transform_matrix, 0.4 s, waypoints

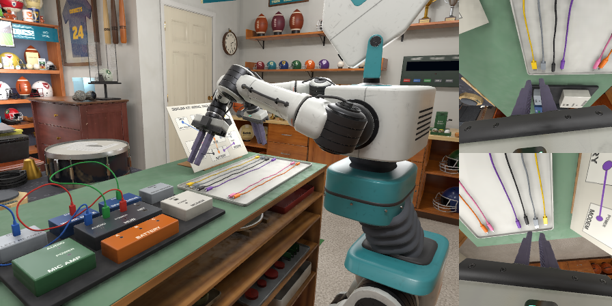R 626 -287 95, -1 -43 -90, 98 -17 7, 18. L 587 175 96, 4 53 -85, -98 -15 -14, 19. Base. Camera -208 886 380, 64 -73 -23, -75 -66 1
right matrix: 0.184 0.983 -0.015 0.626 0.888 -0.172 -0.427 -0.287 -0.422 0.066 -0.904 0.095; gripper: 0.018
left matrix: 0.203 -0.979 0.036 0.587 -0.832 -0.153 0.533 0.175 -0.516 -0.138 -0.845 0.096; gripper: 0.019
base: 0.000 0.000 0.000

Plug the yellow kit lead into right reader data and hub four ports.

right matrix: -0.045 0.989 0.139 0.656 0.811 0.117 -0.573 -0.291 -0.583 0.087 -0.808 0.056
left matrix: 0.218 -0.975 0.037 0.595 -0.787 -0.153 0.598 0.183 -0.577 -0.160 -0.801 0.058
